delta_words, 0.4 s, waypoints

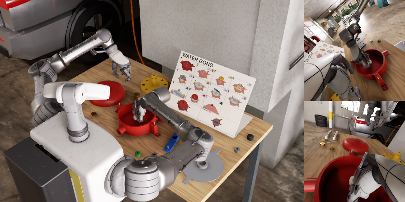R -120 1238 1434, -32 94 -13, -39 -1 92, 12, tips 16 30 122, 18 70 124, 7 47 73, -11 45 64. L -188 1096 1571, 0 100 0, -81 0 58, 26, tips 15 -22 122, 17 -80 123, 6 -47 80, -11 -43 71. Base. Camera 1273, -2 62 78, 100 3 0

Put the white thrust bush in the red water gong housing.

R down 22 tipaway 0 close 12t500504499i500496499m500500500r500500499 L right 0 open 1t500500501i500499500m500500500r501500500 B500500500
